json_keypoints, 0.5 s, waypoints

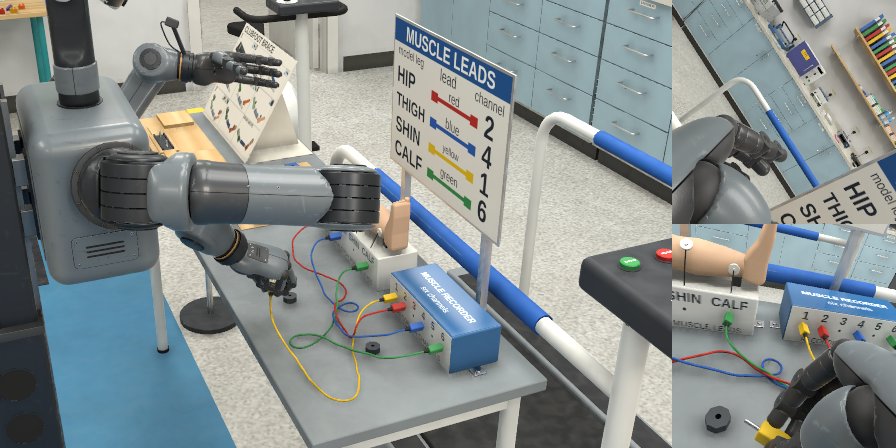R 349 6 80, 16 35 -92, 93 -37 2, 6, tips 17 37 123, 25 60 124, 6 59 124, -13 42 57. L 441 330 390, 60 -80 -2, -78 -59 21, 96, tips 17 13 122, 29 -106 123, 6 -107 125, -18 -107 121. Base. Camera -83 -1361 941, 34 82 -46, 93 -38 0
{"right": {"points": [330.0, -36.3, 190.8, 337.0, 10.9, 79.9, 361.4, 1.1, 80.4], "thumb": [16.9, 36.6, 122.6], "index": [24.7, 60.0, 124.4], "middle": [5.6, 58.6, 124.2], "ring": [-13.5, 42.0, 56.7]}, "left": {"points": [369.6, 426.3, 392.8, 395.9, 296.0, 402.7, 486.5, 364.1, 378.0], "thumb": [16.8, 12.6, 122.0], "index": [29.1, -106.0, 123.5], "middle": [5.6, -106.9, 124.6], "ring": [-18.0, -107.0, 121.0]}, "base": [0.0, 0.0, 0.000]}

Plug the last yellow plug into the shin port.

{"right": {"points": [387.6, 37.1, 194.4, 423.7, 94.1, 94.7, 436.2, 78.6, 92.4], "thumb": [22.8, 72.6, 102.6], "index": [22.7, 38.8, 115.3], "middle": [5.6, 39.4, 114.0], "ring": [-13.3, 41.3, 57.5]}, "left": {"points": [369.7, 426.8, 392.5, 396.0, 296.6, 402.5, 486.7, 364.6, 377.8]}}
